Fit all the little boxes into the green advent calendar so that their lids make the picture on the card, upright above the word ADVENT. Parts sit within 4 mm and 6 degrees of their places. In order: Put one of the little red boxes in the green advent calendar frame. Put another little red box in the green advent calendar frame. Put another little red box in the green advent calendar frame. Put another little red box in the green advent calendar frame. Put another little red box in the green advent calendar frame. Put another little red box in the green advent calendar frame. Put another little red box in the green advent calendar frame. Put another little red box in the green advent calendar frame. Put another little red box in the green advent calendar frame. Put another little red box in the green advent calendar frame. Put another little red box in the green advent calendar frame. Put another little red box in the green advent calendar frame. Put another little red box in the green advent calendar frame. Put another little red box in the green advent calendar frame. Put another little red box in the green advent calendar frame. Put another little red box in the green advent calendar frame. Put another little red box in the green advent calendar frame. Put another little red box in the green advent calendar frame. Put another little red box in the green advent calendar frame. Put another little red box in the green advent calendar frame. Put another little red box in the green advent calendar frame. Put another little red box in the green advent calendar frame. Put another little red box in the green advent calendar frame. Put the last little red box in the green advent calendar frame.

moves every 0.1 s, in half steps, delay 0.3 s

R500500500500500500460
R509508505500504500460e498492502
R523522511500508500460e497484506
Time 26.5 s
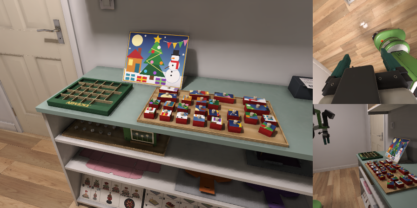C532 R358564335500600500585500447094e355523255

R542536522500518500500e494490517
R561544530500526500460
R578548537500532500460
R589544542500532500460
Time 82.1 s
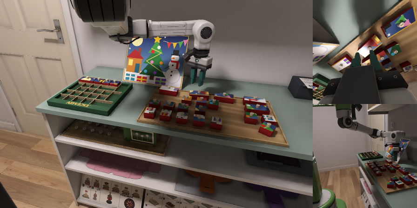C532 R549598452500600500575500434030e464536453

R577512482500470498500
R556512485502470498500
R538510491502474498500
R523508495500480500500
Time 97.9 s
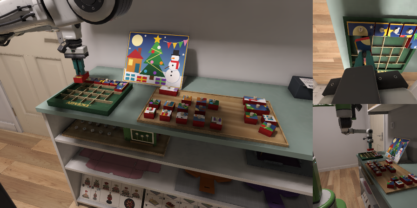C532 R405593472500600500600500491012e383523393

R494502501
R498500500500504500500
R500500500
hold
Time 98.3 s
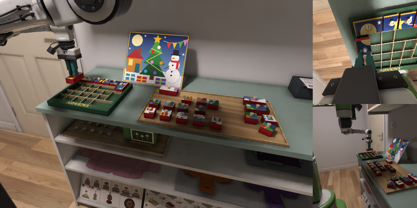C532 R398595473500600499597500474012e383523393

hold
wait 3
R502498498
hold
hold
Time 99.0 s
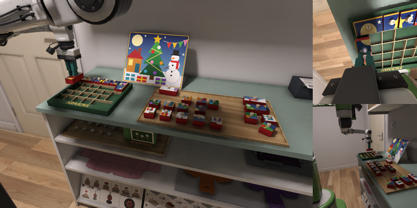C532 R397595473500600499596500472012e383523393

hold
R500510498
R498522498
R500526498
R500526498502498500500
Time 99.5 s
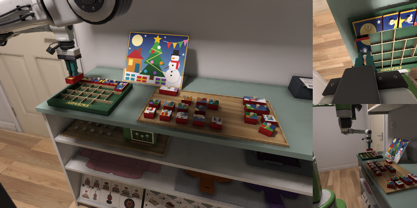C532 R398595473500600499596500472012e383523393

R500526500
R500522500
R500520500
R500518500
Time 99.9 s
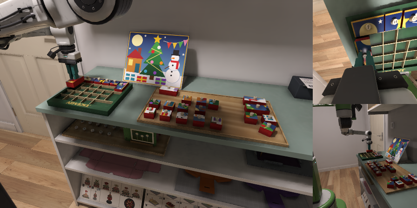C532 R398600473500600500596500473012e383526393

R500514498
R500508498
hold
hold
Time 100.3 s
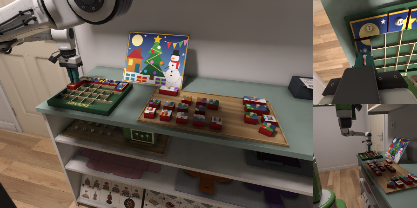C532 R397605473500600500596500473012e384529393

hold
R500500500498500500510
R500500500498500500507
hold
hold
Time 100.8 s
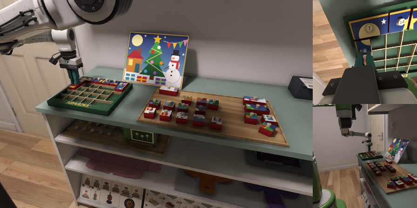C532 R397606473500600501596500473012e384529393

hold
hold
R500492500500500500511
R500478500
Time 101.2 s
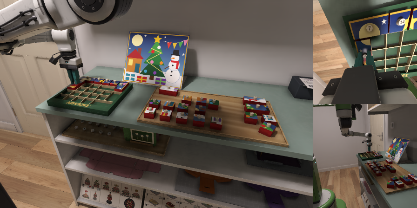C532 R397606473500600500596500473018e384529393

R508468497
R521466491e493478495
R543470481e493480493
R566480474500498500500e495490491
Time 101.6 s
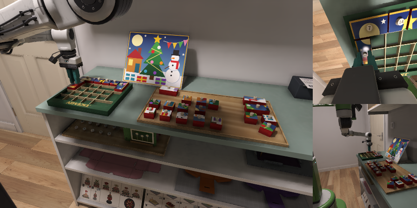C532 R397604473500600500596500473019e384529393

R583488471
R595494466
R602498463
R602500461e506510513
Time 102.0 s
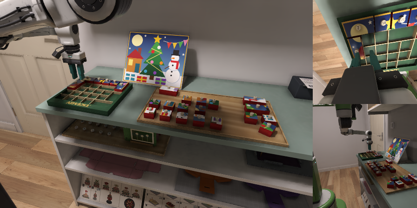C532 R406598469500600500596500473030e383525391

R602500461e509510521
R602500461500498500500e512512528
R604500461
R602500463
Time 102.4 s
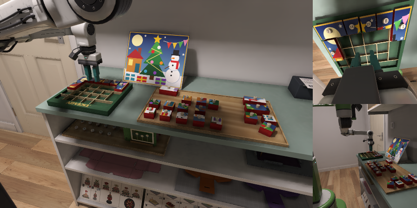C532 R427597462500600500596500474030e384527392

R602500463
R602500463
R602498461
R602498461498498500500e546528563
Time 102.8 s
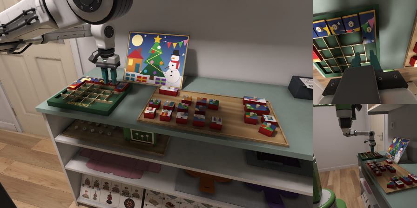C532 R449598453500600500597501475030e387531399

R602500463e554528568
R602500463e563532569
R602500461e572538566
R602500461e580538563
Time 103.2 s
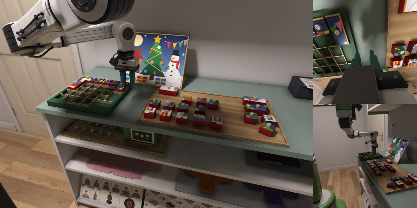C532 R471597445500600500597500475030e396537411

R604500461e589536562
R604498463500498498500e596516569
R602500463e599500572
R600500461e607502563
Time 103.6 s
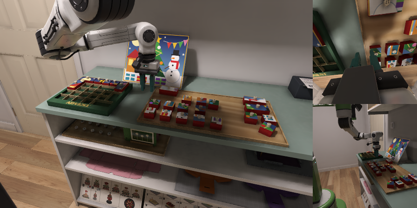C532 R492598437499600500597500476030e411545425

R602500461500500500500e615492560
R602502461e619494548
R598506464e611508529
R589510467e601518513
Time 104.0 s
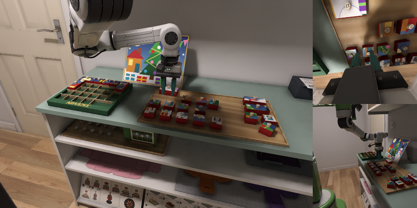C532 R514598429500600500597500477030e433547440

R574512474500498498500e582516505
R555512479
R536510485
R521508491
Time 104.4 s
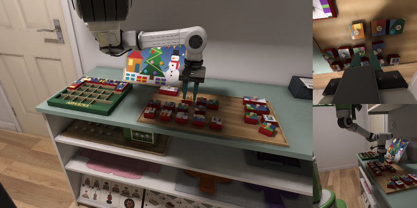C532 R535599421499600500597501477030e457548447

R510506497
hold
R500500500
hold
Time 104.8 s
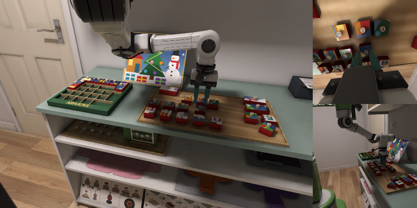C532 R544601417500600500597500478030e467550447

hold
R500514498
R501528496
R501526496
R501514496500500500470
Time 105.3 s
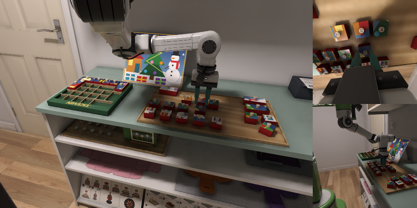C532 R545602417500600500597500477030e467550447

R498506498
R498504500
hold
hold
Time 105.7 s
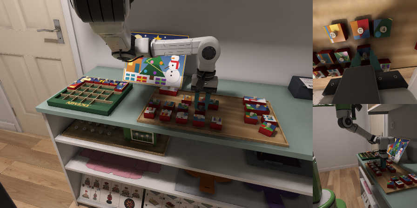C532 R545607416500600500597500477030e467553445

hold
hold
hold
hold
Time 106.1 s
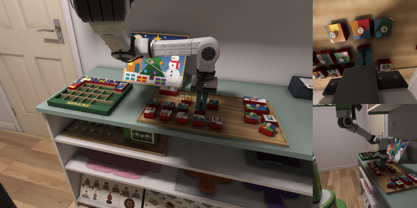C532 R544607417500600500597500477012e467553445

R500482500
R500464500
R500452500500504500500
R498448500500510500500e510468517
R485452504500520500500
R470460512500526500500
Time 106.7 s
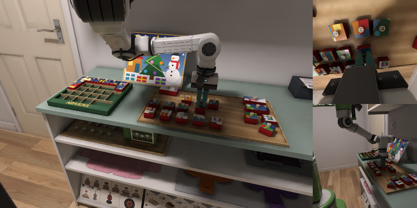C532 R544602417500600500597500477012e467552446

R446474523500528500500
R427486533500530500500
R412494539500530502500
R404498542500528502500e387466487
